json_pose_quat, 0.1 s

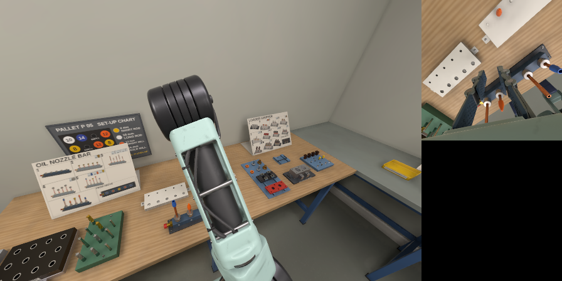R 506 -3 160, -1 0 -100, -44 -90 0, 30. Base. Camera 2 102 740, 77 -31 -55, -37 -93 0
{"arm": {"position": [0.506, -0.003, 0.160], "rotation": [0.000, 0.974, -0.226, -0.003], "gripper": 0.030}, "base": [0.000, 0.000, 0.000]}

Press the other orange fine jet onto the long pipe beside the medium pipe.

{"arm": {"position": [0.540, -0.042, 0.139], "rotation": [0.001, 0.981, -0.192, 0.001]}}
